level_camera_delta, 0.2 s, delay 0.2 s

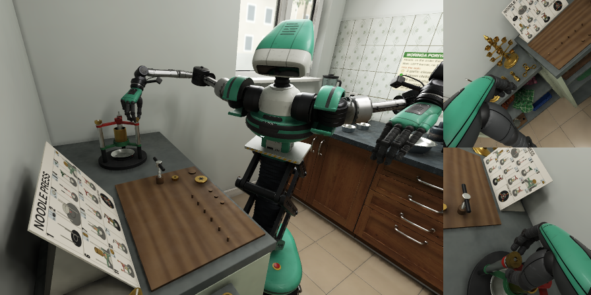R -391 303 1020, 0 100 0, -21 0 -98, 32, tips 15 23 124, 24 70 125, 6 70 125, -10 40 62, -21 38 57. L 447 217 520, -1 100 -1, 90 1 43, 96, tips 15 12 123, 21 -106 124, 4 -106 125, -13 -107 122, -28 -104 102. Base. Camera 539, 2 39 92, 100 -5 0

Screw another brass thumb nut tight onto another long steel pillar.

R499500500500409500490t500506500i500496500m500496500r500500504l500501503 L500500499 B500500500
